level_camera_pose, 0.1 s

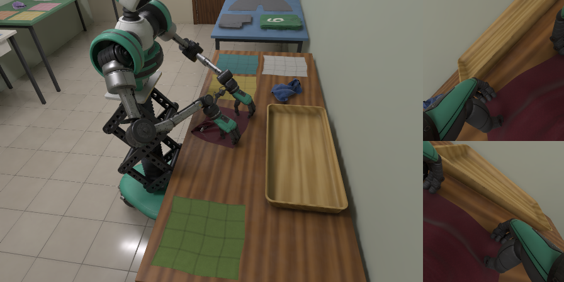R 55 884 1023, 2 100 0, 93 -2 -37, 41, tips 15 19 125, 21 75 125, 4 76 125, -13 77 122, -27 79 109. L 137 884 1207, 2 100 0, -93 1 36, 42, tips 15 -19 124, 21 -76 126, 4 -76 125, -13 -76 122, -28 -78 109. Base. Camera 1680, -2 66 75, 100 3 0
R514721506502600500593498463041t500500500i500500500m500500500r500500500l500500500 L534721552502600500407501536042t500500500i500500500m500500500r500500500l500500500 B500500500

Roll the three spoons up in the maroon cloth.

R513722506502600499593498463038t500501500i500499500m500498500r500498500l500498500 L534722552502600500407501536034t500492499i500505499m500502500r500506500l500506500
